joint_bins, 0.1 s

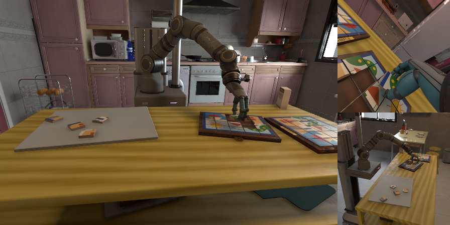R joints -48 40 -17 83 -36 29 70, 570 280 880, 11 -1 -99, 99 -7 11, 41, tips 12 12 105, 17 65 106, 3 65 105. Torso joints 490. Base. Camera 1123 -35 1095, -93 12 -33, 12 99 2

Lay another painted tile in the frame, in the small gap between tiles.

124 137 127 117 130 138 136 84 128 128 128 128 128 128 128 128 128 128 128 128 128
